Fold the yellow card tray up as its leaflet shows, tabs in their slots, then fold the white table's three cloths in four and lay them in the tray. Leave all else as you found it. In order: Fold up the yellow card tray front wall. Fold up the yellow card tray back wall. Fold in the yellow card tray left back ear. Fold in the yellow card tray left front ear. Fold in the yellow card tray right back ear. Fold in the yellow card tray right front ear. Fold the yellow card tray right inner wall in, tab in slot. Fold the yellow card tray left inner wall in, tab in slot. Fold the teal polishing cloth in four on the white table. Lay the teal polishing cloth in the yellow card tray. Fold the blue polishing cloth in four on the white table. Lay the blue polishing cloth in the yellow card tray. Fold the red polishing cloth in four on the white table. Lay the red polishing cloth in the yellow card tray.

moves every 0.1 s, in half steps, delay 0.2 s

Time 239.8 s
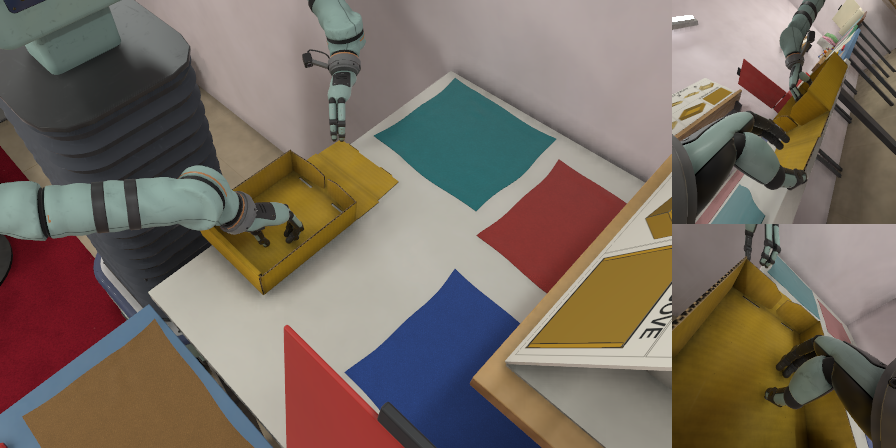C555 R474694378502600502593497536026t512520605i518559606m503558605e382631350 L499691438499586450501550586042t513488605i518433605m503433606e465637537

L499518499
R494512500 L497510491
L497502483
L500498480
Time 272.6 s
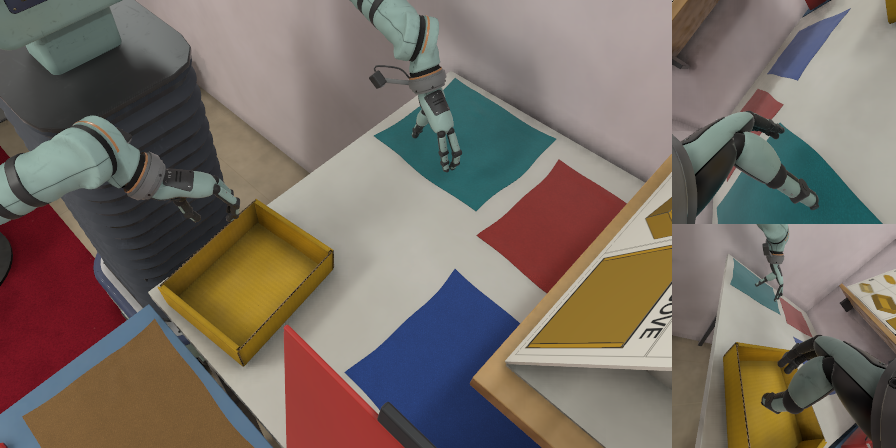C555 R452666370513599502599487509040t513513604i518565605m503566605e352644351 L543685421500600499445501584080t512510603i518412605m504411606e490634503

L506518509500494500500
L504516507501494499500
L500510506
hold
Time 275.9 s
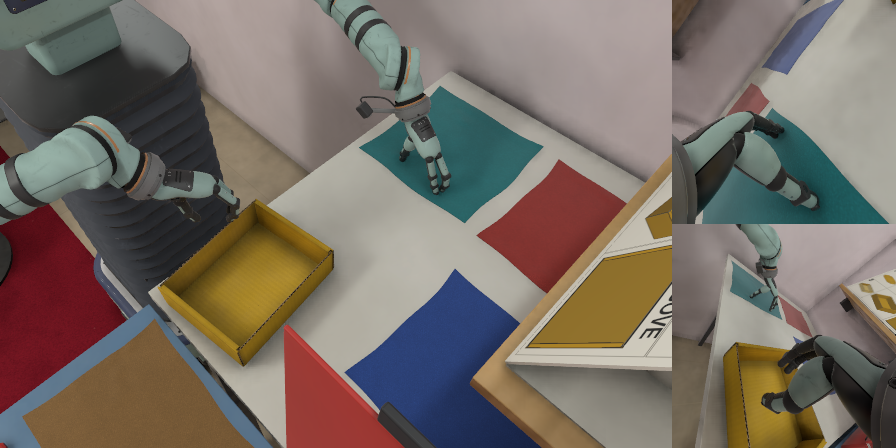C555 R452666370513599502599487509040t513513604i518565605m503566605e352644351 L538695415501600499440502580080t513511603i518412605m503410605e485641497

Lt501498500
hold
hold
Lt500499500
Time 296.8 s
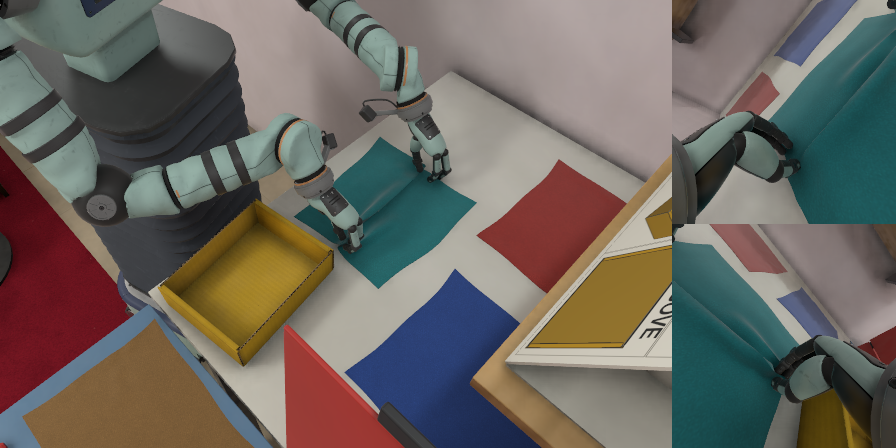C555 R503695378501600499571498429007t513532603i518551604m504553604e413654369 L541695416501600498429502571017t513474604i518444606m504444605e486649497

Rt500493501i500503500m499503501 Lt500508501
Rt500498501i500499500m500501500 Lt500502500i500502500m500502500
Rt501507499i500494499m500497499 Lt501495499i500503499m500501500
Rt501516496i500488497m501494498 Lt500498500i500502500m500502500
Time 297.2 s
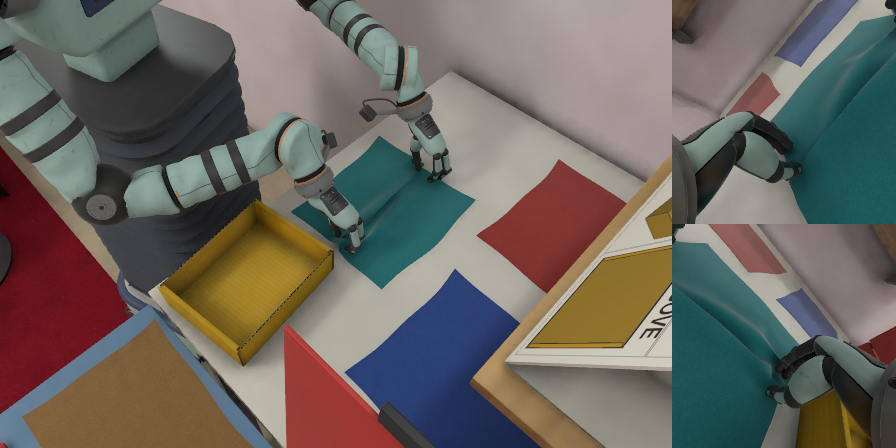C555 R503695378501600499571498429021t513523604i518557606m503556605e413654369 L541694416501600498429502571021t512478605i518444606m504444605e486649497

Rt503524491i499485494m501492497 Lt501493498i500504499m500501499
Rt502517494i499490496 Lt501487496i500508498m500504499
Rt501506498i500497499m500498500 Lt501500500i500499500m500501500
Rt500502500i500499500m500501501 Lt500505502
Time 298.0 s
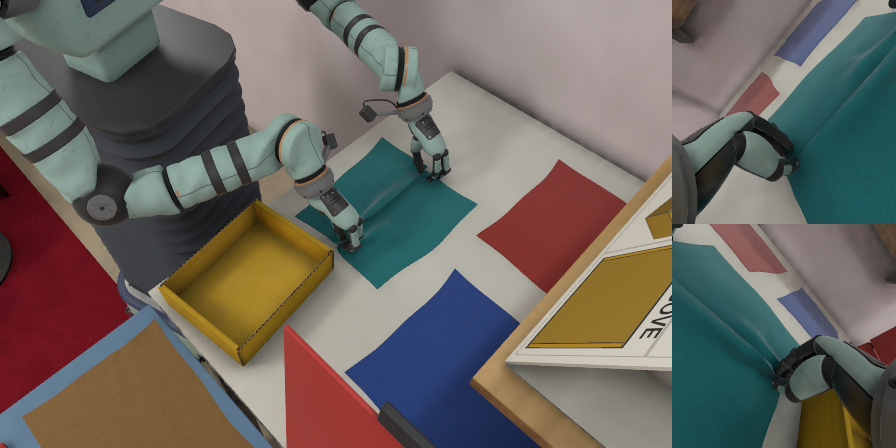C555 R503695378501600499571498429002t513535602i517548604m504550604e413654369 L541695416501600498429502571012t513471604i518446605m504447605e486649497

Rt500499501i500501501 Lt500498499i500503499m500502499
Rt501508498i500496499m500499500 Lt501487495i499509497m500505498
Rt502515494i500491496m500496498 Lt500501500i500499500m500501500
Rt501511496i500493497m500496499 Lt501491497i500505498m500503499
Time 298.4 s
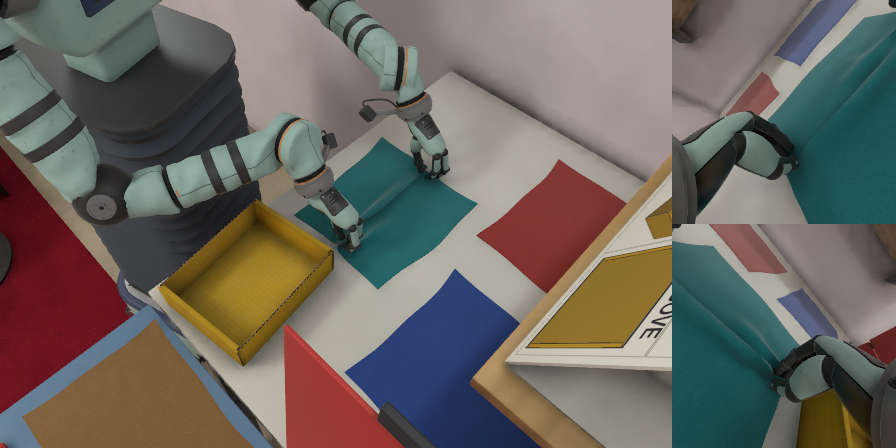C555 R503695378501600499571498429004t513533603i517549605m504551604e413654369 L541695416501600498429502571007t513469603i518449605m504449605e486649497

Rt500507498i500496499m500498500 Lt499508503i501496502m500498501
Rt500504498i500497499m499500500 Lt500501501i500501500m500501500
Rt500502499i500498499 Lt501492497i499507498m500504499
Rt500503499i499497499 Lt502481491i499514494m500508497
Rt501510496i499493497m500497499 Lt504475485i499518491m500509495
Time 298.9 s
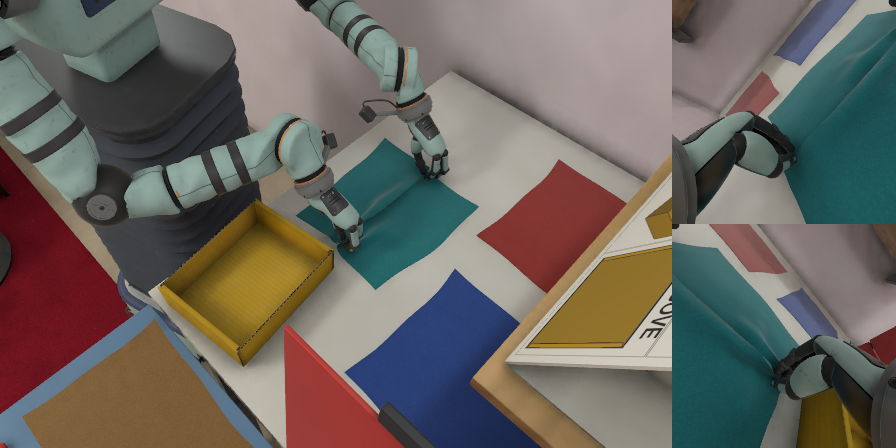C555 R503695378501600499571498429001t513536603i518548604m504549604e413654369 L541695416501600498429502571001t513465602i518452604m504451604e486649497

Rt502519491i499487495m501494498 Lt503480488i499516492m500507497
Rt503524487i499483493m501492497 Lt504485491i499514493m500505498
Rt504528484i499481491m501491496 Lt503490495i499511495m501503499
Rt505531480i498479488m500490495 Lt501510505i500496502m500497503
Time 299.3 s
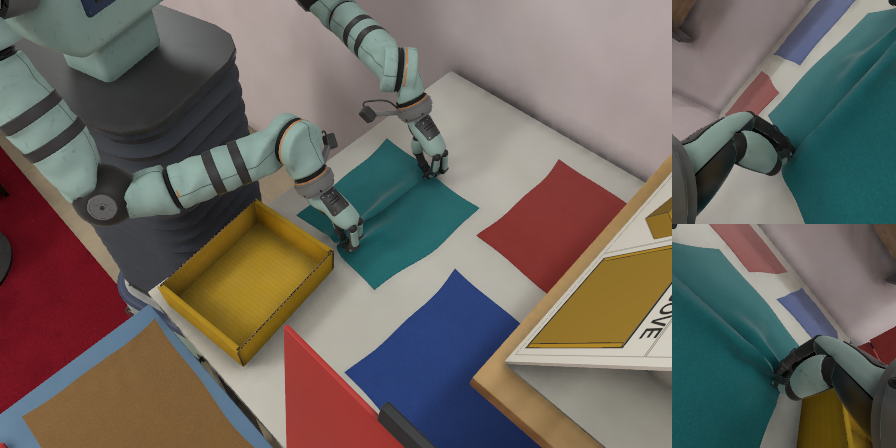C555 R503695378501600499571498429000t513536603i517548604m503549604e413654369 L541695416501600498429502571000t512457599i518455603m503456602e486649497

Rt505531479i497479488 Lt501507505i500499502m500500503
Rt505531479i498478488m500489495 Lt500505504i499501501m500501502
Rt506531479 Lt500501503i499503501m500504501
Lt500500502i500505500m500505500
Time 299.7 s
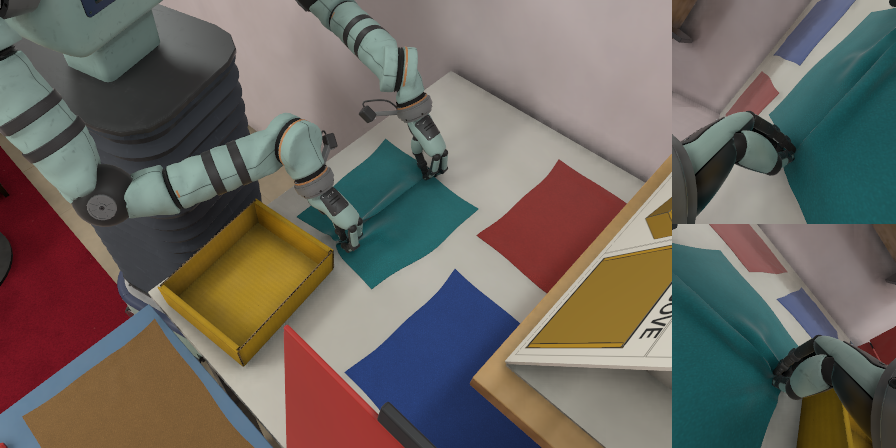C555 R503695378501600499571498429000t513537602i518547604m503548604e413654369 L541695416501600498429502571000t512461602i518454605m503456605e486649497

Rt506532479i499477487 Lt501498501i500507499m500506500
Rm502490495 Lt501496499m501504499
Lt503481492i498517493m501509495
Lt505467481i496526486m502514491
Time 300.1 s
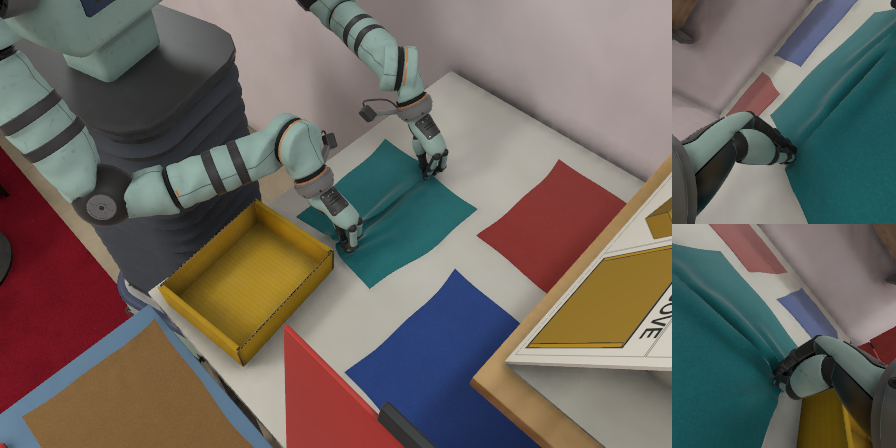C555 R503695378501600499571498429000t512538602i517547604m502547604e413654369 L541695416501600498429502571000t512461605i519454607m503459606e486649497

Lt508461474i496530482m502515490
Lm503514491
Lt508465476
Li496525484
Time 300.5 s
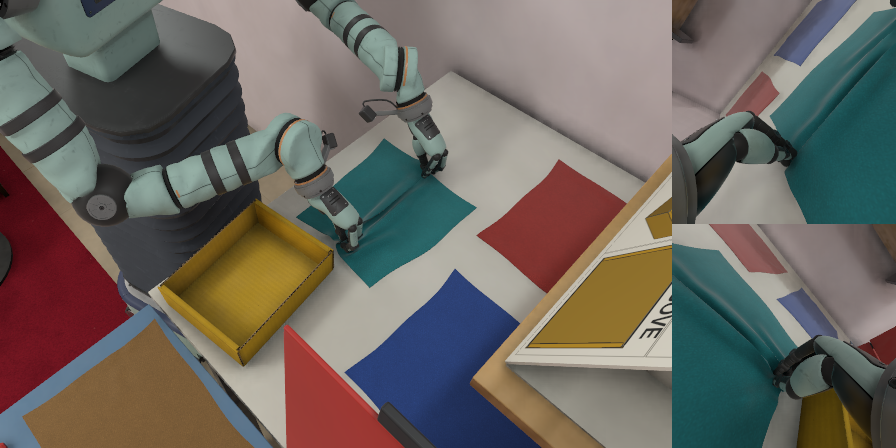C555 R503695378501600499571498429000t512538602i517547604m503547604e413654369 L541695416501600498429502571000t511456603i518460605m503462605e486649497

hold
Lt508468477
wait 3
Lm501508495
Lt508471479i496523485
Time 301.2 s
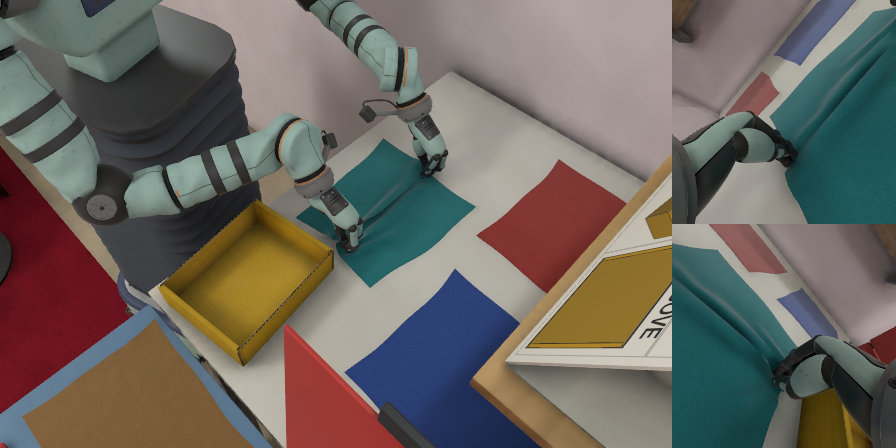C555 R503695378501600499571498429000t512538602i517547604m503547604e413654369 L541695416501600498429502571000t511451601i518462604m504467602e486649497

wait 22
Lt508473480
hold
hold
hold
hold
hold
hold
hold
hold
hold
hold
hold
hold
hold
hold
hold
hold
hold
hold
hold
hold
hold
R496494497 L496492500
R496488497 L496486500
R497484499 L497482499
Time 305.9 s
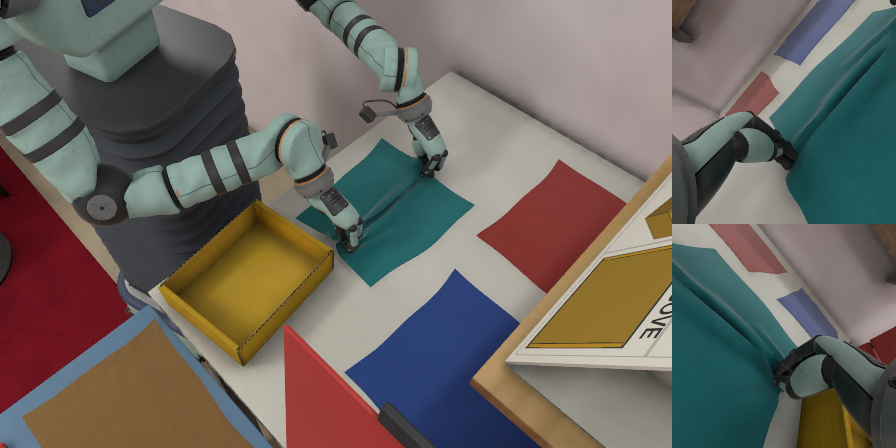C555 R503695378501600499571498429000t512538602i517547604m503547604e413654369 L541695416501600498429502571000t511448599i518463603m504469601e486649497

R496482502 L497480499
R496482500 L496482500
R497484499 L496484502
R497490499
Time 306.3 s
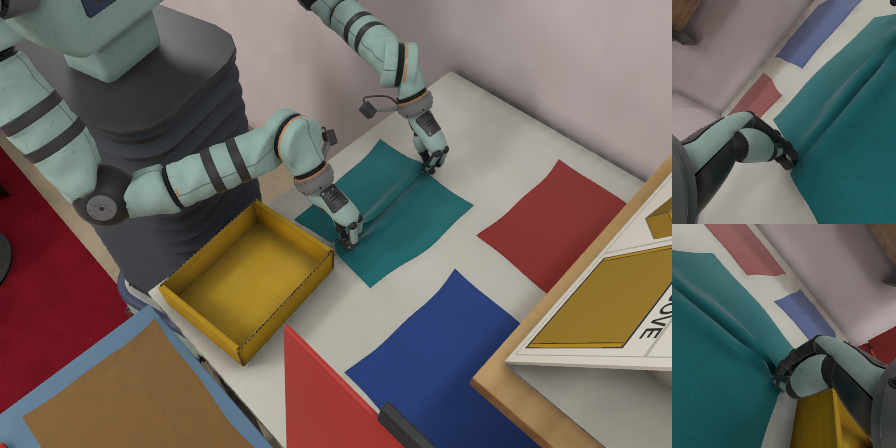C555 R503692378501600499571498429000t512538602i517547604m503547604e413655369 L541692416501600498429502571000t511448599i518464603m504469601e486649498

L496494497t502515505i500495502m499490504
Lt502516504i501494502m499489503
Lt501515504m498490503
Lt501508503i500501499m498493502
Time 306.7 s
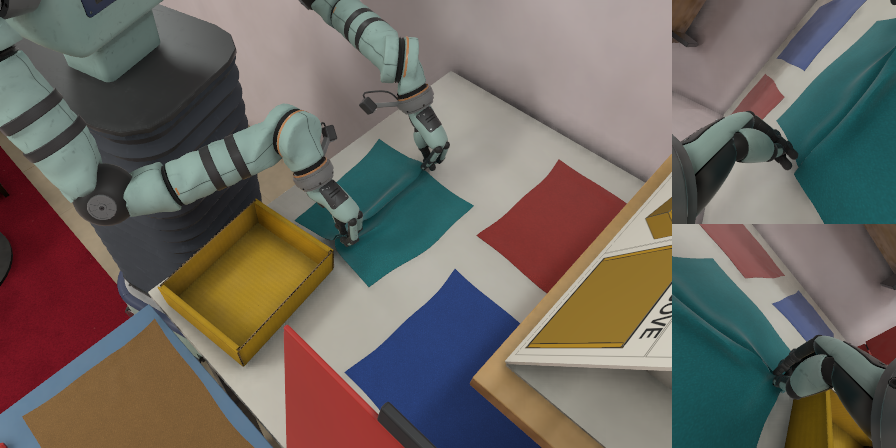C555 R503691378501600499571498429000t512538602i517547604m503547604e413655369 L541690416501600498429502571000t511449600i518462604m504468602e486649498

hold
L496498500t500508504i501499499m498492503
L493498499t500513505i501495501m498490504
L493496499t500518506i502490501m497488504
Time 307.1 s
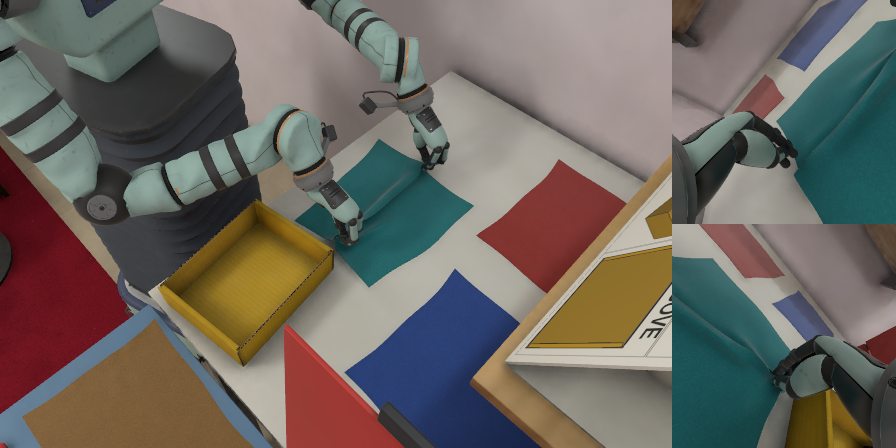C555 R503691378501600499571498429000t512538602i517547604m503547604e413655369 L541690416501600498429502571000t511452600i518461603m504466600e486649498

L492496498t499522506i503487502m498486504
L492496498t498520505i503490502
L492496498t498523505i502487503m499485504
L493496499499500498500t498519504i501491502m499491503
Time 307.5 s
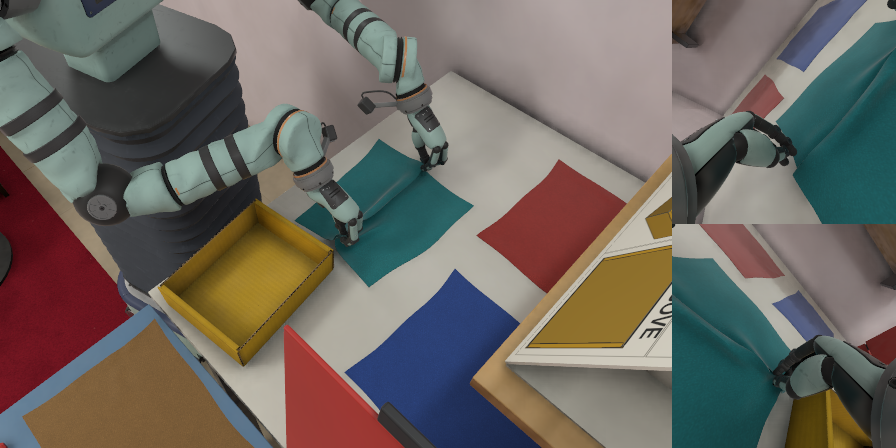C555 R503691378501600499571498429000t512538602i517547604m503547604e413655369 L540690416501600498429502571000t512453600i519458602m503461600e486649498

L493496499t500511501i499493501m500493501
L492494498m501496501
L492494498t501505499i499496500m501495500
L492496498i499497500
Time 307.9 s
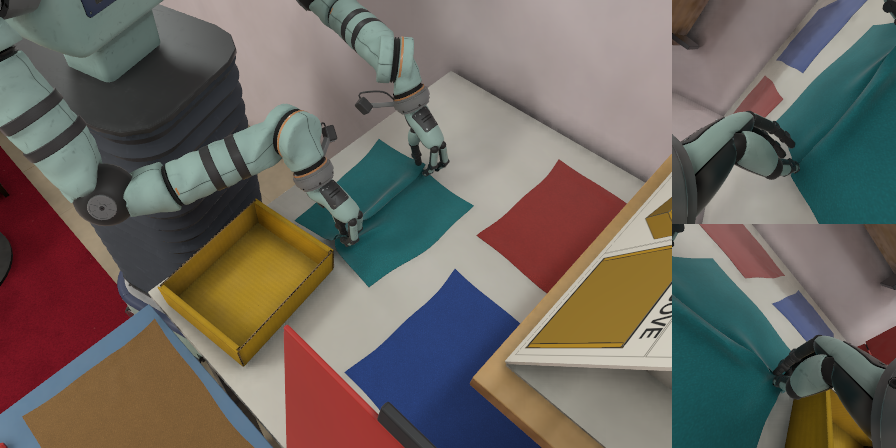C555 R503691378501600499571498429000t512538602i517547604m503547604e413655369 L539690416502600498429503571015t510475605i521446605m502447604e485649498

L492496498t501504500i499496500m501496500
Lt501504500i499496500m500496501
L493496499t501504500i499496500m500496501
L492496498t501505500i499496500m500495500
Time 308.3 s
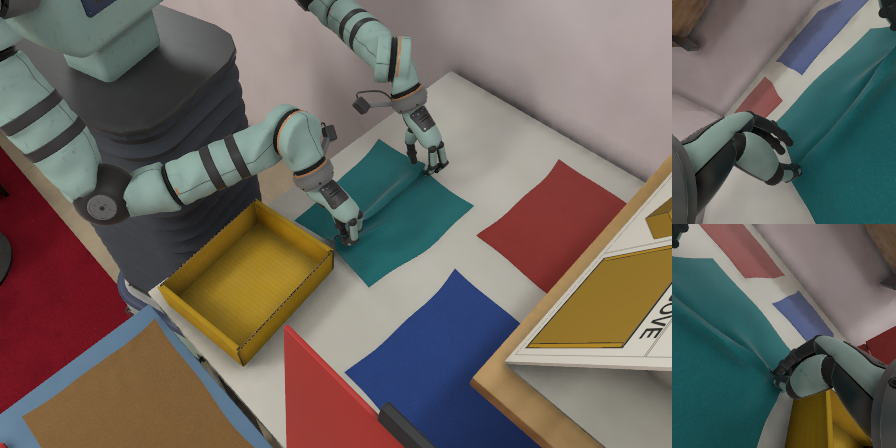C555 R503691378501600499571498429000t512538602i517547604m503547604e413655369 L538689416502600498429503571025t511479605i520442605m503442604e485650498

L492496498t501503500i499497500m501497500
L492496498499500498500t501504500i499497500m501496500
L492496498i499497500
L492496498t500504500i500496500m500496500
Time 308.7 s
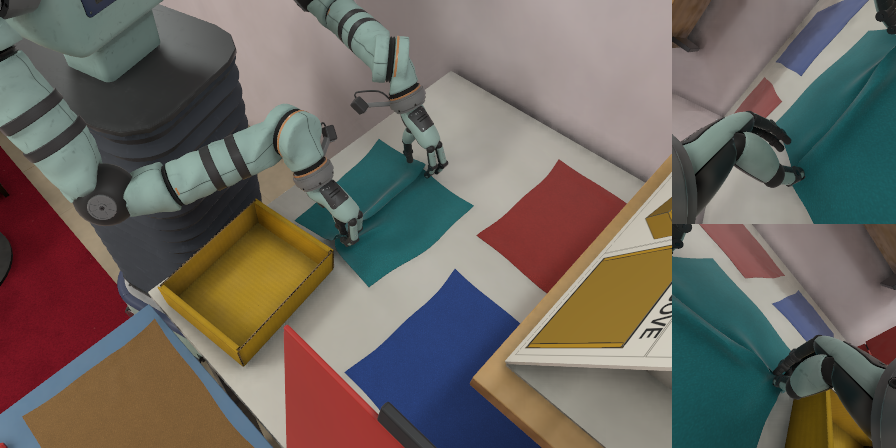C555 R503691378501600499571498429000t512538602i517547604m503547604e413655369 L537689415502600498429503571034t512484605i518437605m503437605e485650498

L492496498m500497500
L493500499
L496506500m500499500
L497512499t500501500
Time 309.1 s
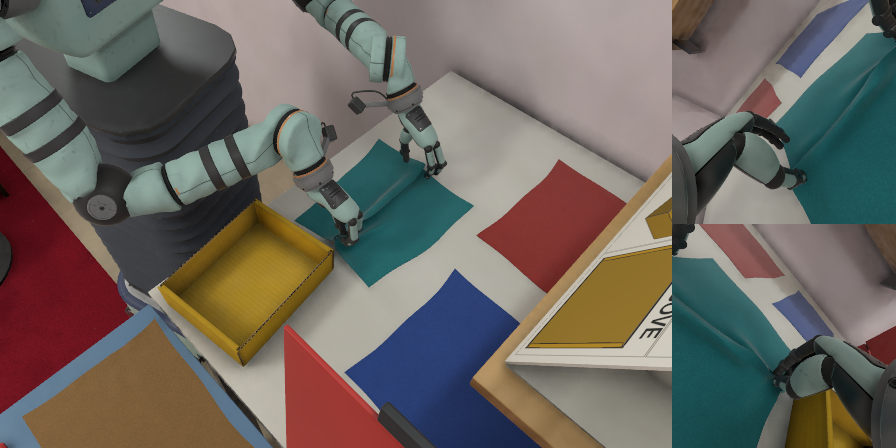C555 R503691378501600499571498429000t512538602i517547604m503547604e413655369 L536689415503600497429504571042t512488605i518433605m504433605e484650498

L497512499
L496512500
L495512498
L496508497
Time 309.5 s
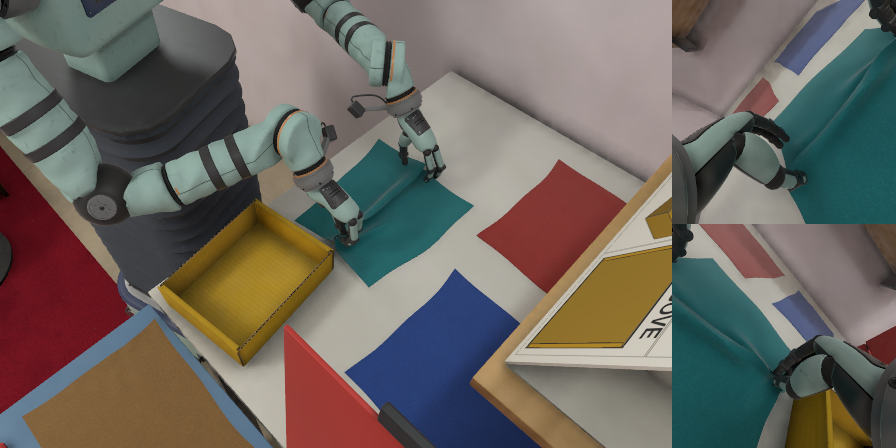C555 R503691378501600499571498429000t512538602i517547604m503547604e413655369 L536691415502600497429503571044t512489605i518432605m504432605e484651498

L497502499
hold
hold
hold
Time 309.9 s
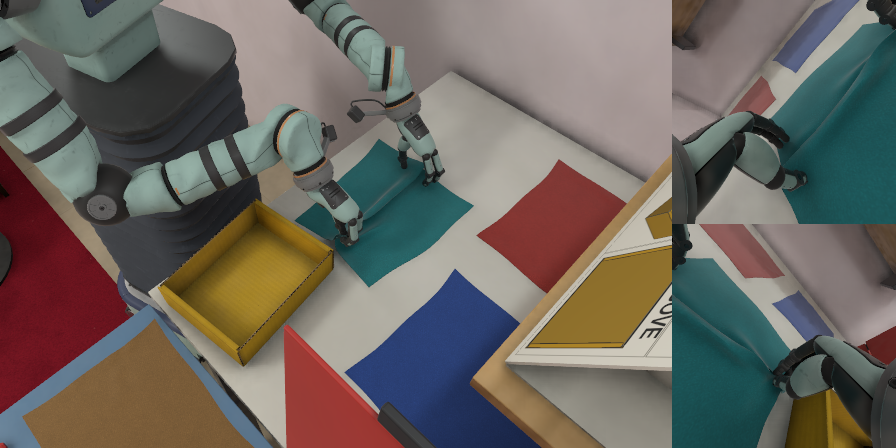C555 R503691378501600499571498429000t512538602i517547604m503547604e413655369 L536694415502600497429504571044t512489605i518432605m504432605e483651498

L496500500
L497502499
L497502499
L497502499
L496502500
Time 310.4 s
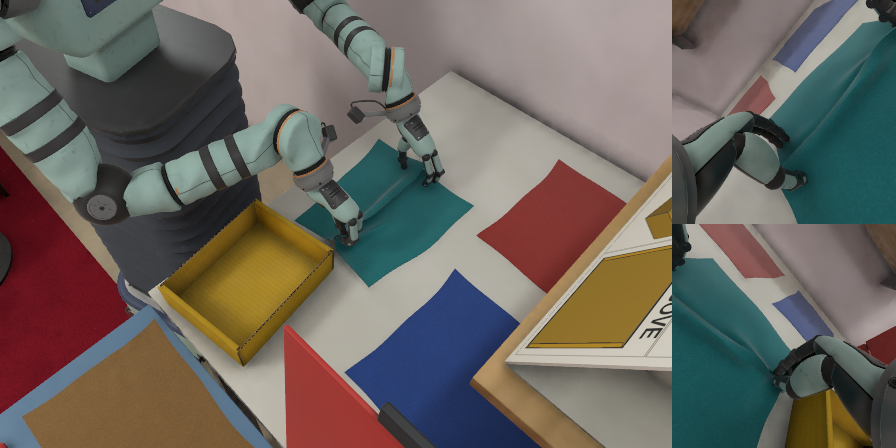C555 R503691378501600499571498429000t512538602i517547604m503547604e413655369 L536694415502600497429504571044t512489605i518432605m504432605e483651498

L496500500
hold
L497500499t501501500
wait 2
L497500499501500502500
L497502499504500503500t501498500i500501500m500502500
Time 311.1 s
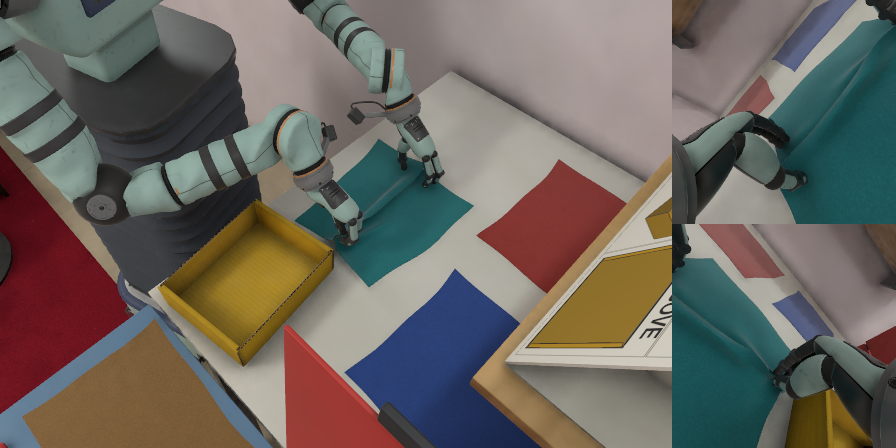C555 R503691378501600499571498429000t512538602i517547604m503547604e413655369 L536695415502600497429503571044t512489605i518432605m504432605e483651498

Lt501493500i500504500
Lt500498500i500502500
Lt501490499i500506500m500503500
Lt502475494i499516497m500509498
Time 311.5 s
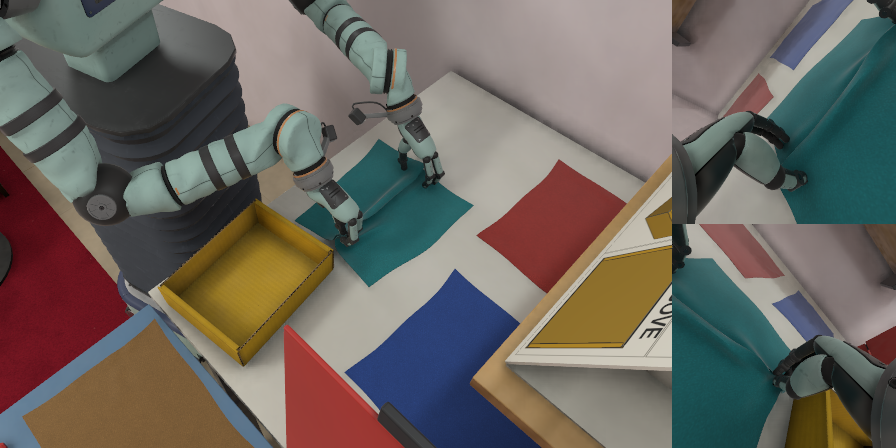C555 R503691378501600499571498429000t512538602i517547604m503547604e413655369 L536695415501600499429501571042t513488605i518434605m504433605e484651497

Lt504462486i499525493m500514496
Lt503467485i499523492m500515496
Lt501485494i500512496m500510498
L496496500499500498500t501493498i500508498m500504500
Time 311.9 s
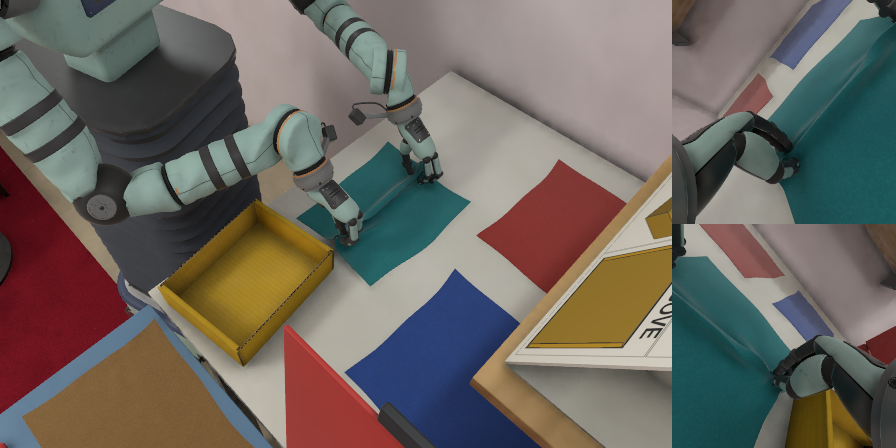C555 R503691378501600499571498429000t512538602i517547604m503547604e413655369 L536695415501600499429501571007t514466600i517450603m504442603e483651497

Lt500499500i500504499m500499501
Lt499509504i500498501m500495503
Lt498517505i500493502m500493503
Lt498516505m500496502
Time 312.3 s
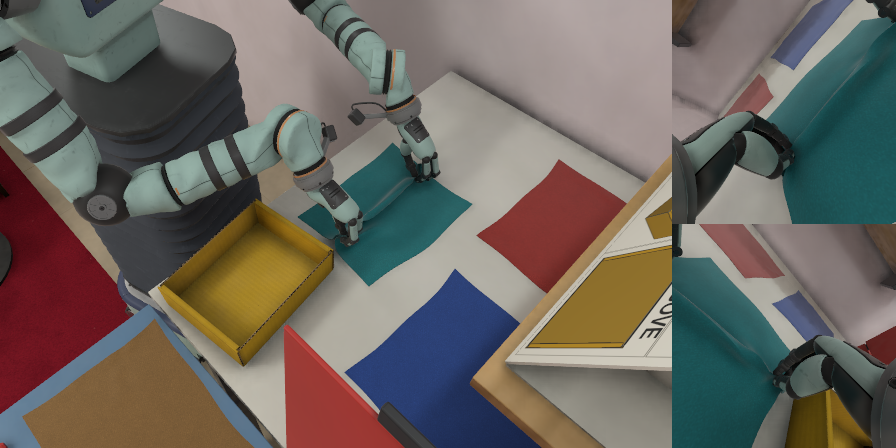C555 R503691378501600499571498429000t512538602i517547604m503547604e413655369 L536695415502600499429502571000t515461599i517451603m504450602e483651497

L496498500499500498500t499509502i500496501m500498501
Lt500503501i500501500m500501500
Lt501494499i500503499
L497500499t501486497i500508498m500504499
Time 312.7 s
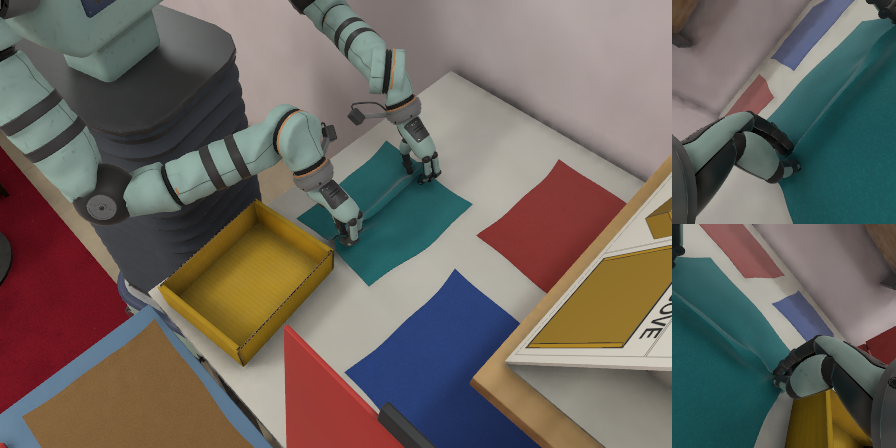C555 R503691378501600499571498429000t512538602i517547604m503547604e413655369 L536695415502600498429503571017t513475604i517444605m504444605e483651497

Lt503475490i500515495m500508497
L497500499497500499500t505468482i499521491m500511495
Lt503478487i499516493
Lt502484492i498511496m500505499
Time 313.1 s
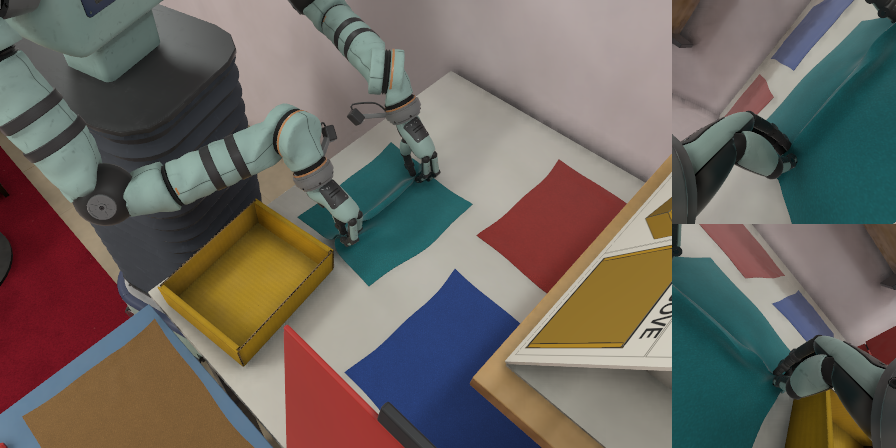C555 R503691378501600499571498429000t512538602i517547604m503547604e413655369 L536695415502600498429503571000t514463601i518452603m504449604e483651497

Lt500489496i497508498m500503500
Lt500494498i498505499m501501501
Lt500497499i500504499
Lt501492497i500508497m501503499
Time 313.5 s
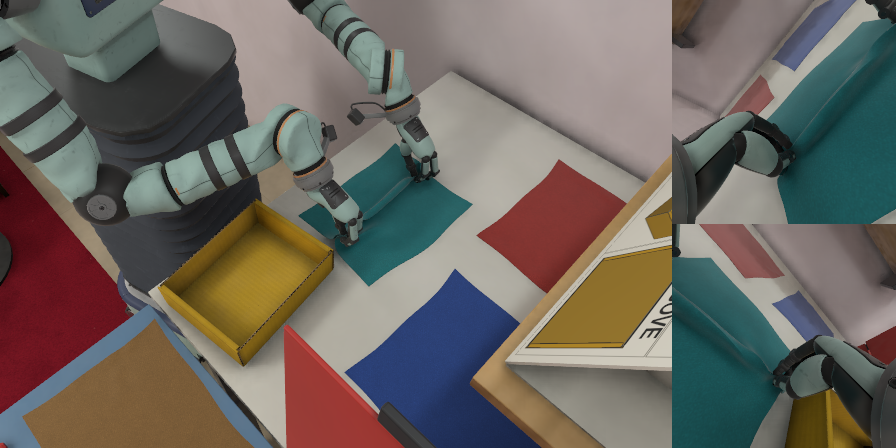C555 R503691378501600499571498429000t512538602i517547604m503547604e413655369 L536695415502600497429504571000t514462601i518452604m503451603e483651498

Lt502481490i499515493m500508497
Lt504471482i498522489m500511495
Lt504471481i498522488
L497496499m501510495
L496492497t504471481i498523488
L496486497503500501500
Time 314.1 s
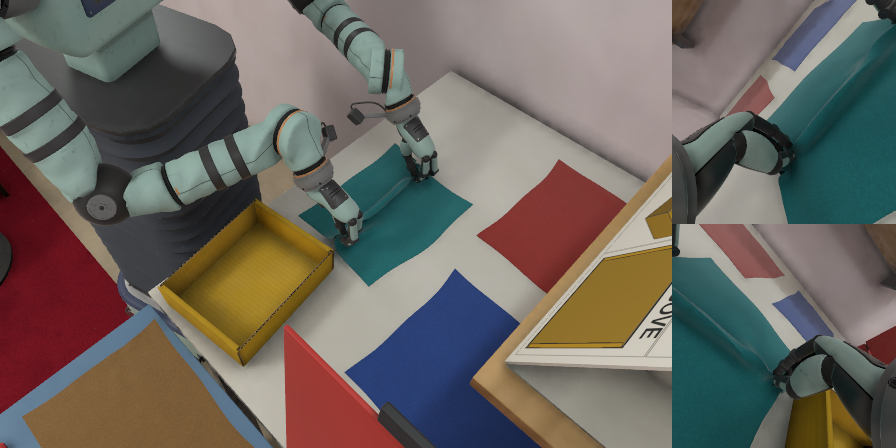C555 R503691378501600499571498429000t512538602i517547604m503547604e413655369 L536695415502600497429504571000t515461602i518452604m503454603e483651498

L497482499m500509496
L499482498t504471480i498524487m500509495
L498484496i498525487
L497486499501500502500
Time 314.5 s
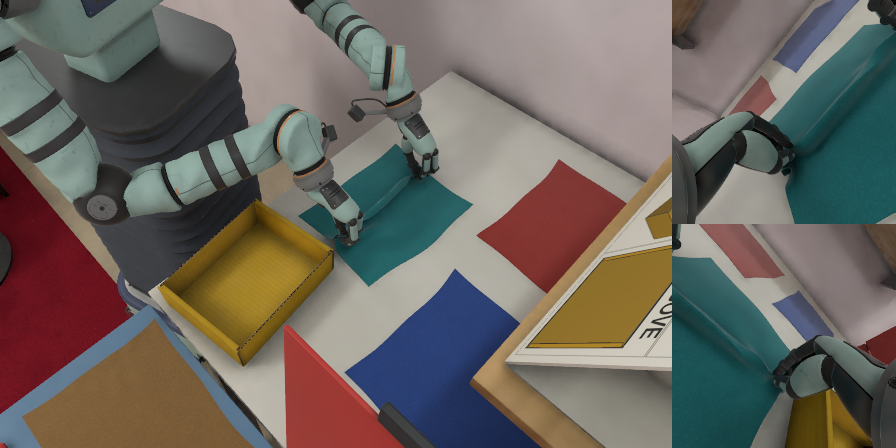C555 R503691378501600499571498429000t512538602i517547604m503547604e413655369 L536693415502600498429503571000t514460602i518451605m503455603e483651498

L497490499
hold
hold
hold
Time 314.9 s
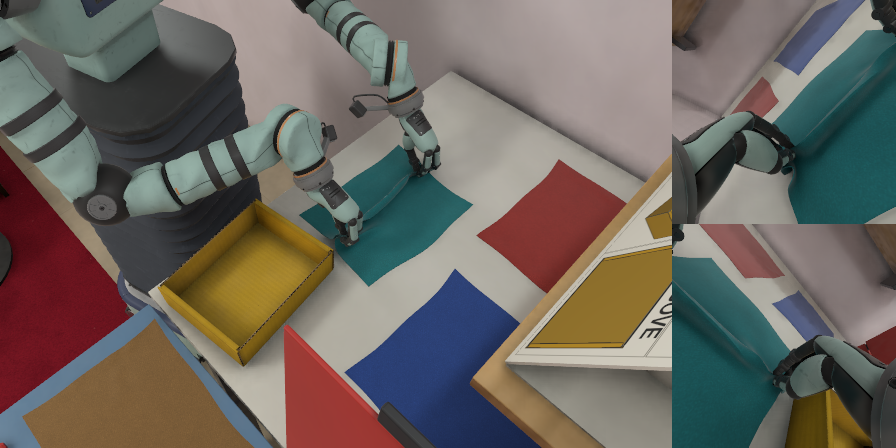C555 R503691378501600499571498429000t512538602i517547604m503547604e413655369 L537691415501600498429502571000t514460602i518452605m503456603e484650497

Lt504470480
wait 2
Lm501508496
hold
Li498526486
hold
Lt504470479m502506497
R496490500 L497488499
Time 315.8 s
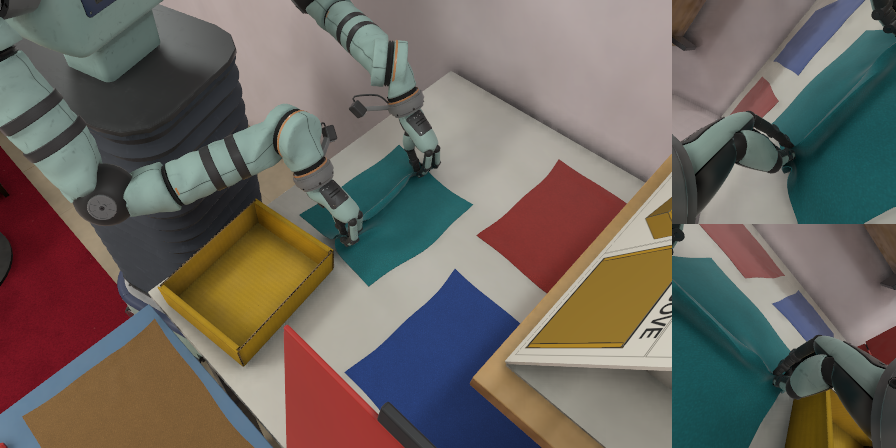C555 R503691378501600499571498429000t512538602i517547604m503547604e413655369 L537691415501600498429502571000t514460602i518451605m502459602e484650497

R496476500 L497474499
R495466503501500502500 L496464497
R495462503e522490499 L496462497503500501500
R495462503e525484488 L499462498i498528485
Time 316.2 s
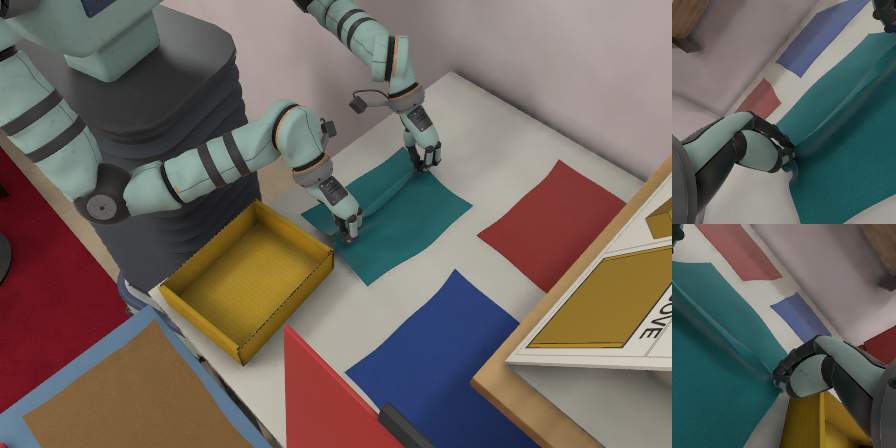C555 R502687378501600499571498429000t512538602i517547604m503547604e413655370 L537687415501600498429502571000t515459602i518451605m503459602e485650497

R496464500501500502500e526482486 L499462498
R494462501e526480486 L496460500501500502500
R489462506e523482487 L491460505
R489462509e524482489 L488460507
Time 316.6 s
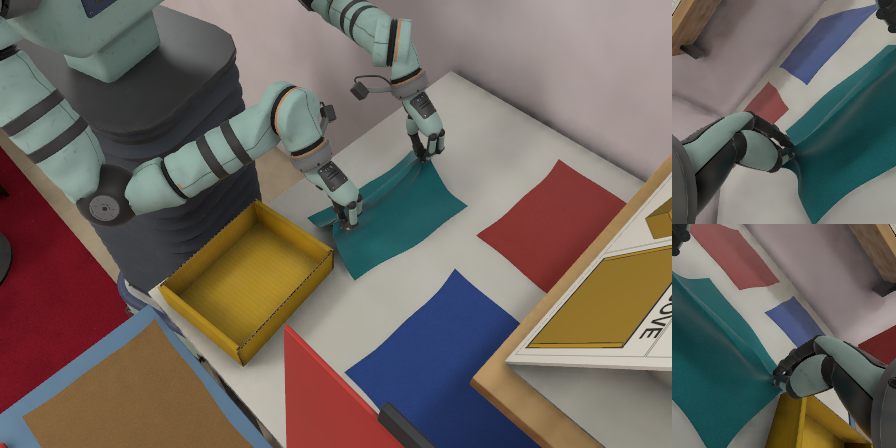C555 R502679379500600500571500430000t512538602i517547604m503547604e415653368 L537679414500600499429501571000t515459602i518451605m503459602e487648496

R489460509e524482489 L489462509
R488460507e525482491 L489460509
R488462507e525480491 L488460507
R485466510e522482495 L484466509
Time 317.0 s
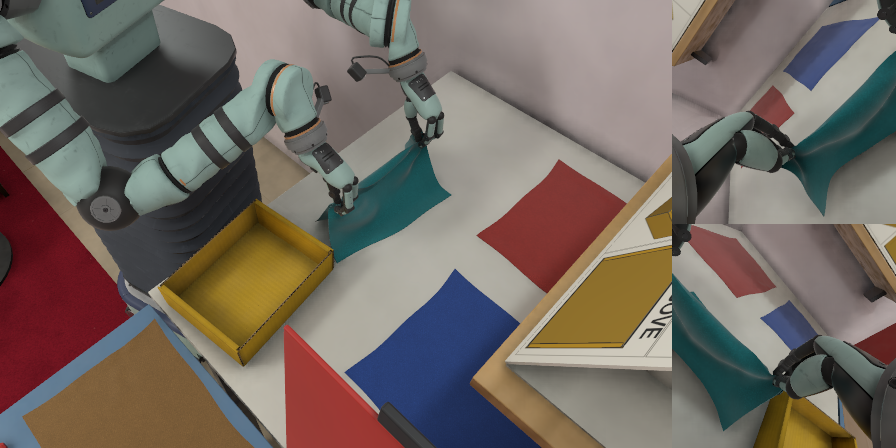C555 R500671381500600500571500430000t512538602i517547604m503547604e418651364 L535671416500600500429500571000t515459602i518451605m503459602e488647497

R482472517e516490505 L479472516
R478478521e511502517 L478478521
R476480522e507508526 L476480522
R475480521e506510531 L475480521
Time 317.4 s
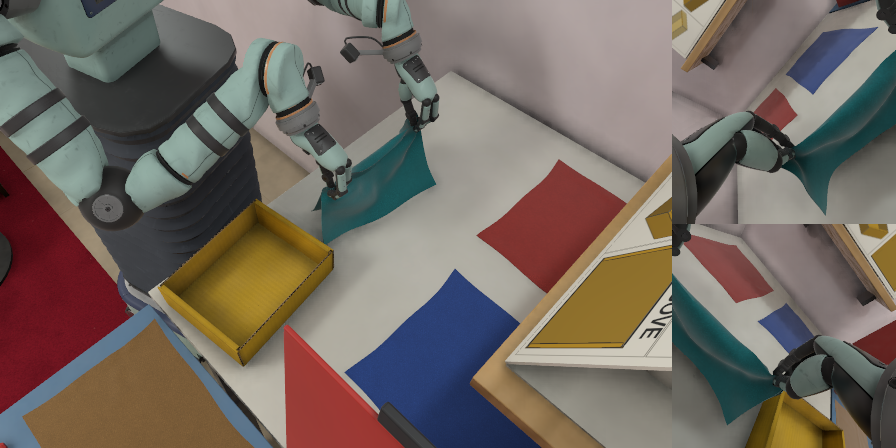C555 R497665384500600500571500430000t512538602i517547604m503547604e419649363 L532664419500600500429500571000t515459602i518451605m503459602e489647499

R475480521e505508534 L474478519
R477484520e505508534 L476482518
R475490521e503508530 L477488520
R475494521 L477494520
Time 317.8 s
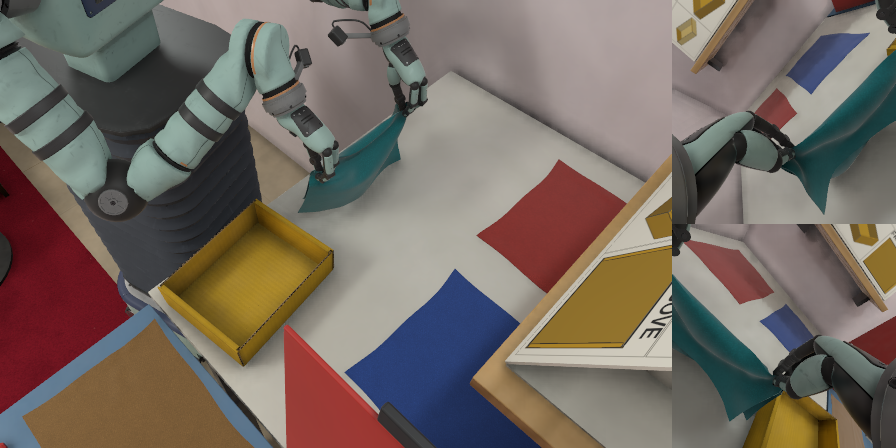C555 R492660389500600500571500430000t512538602i517547604m503547604e418652369 L527660424500600499429500571000t515459602i518451605m503459602e488647503

R475494521 L475494521
R475494521 L475494521
R475494521 L475494521
R481496515 L481496515
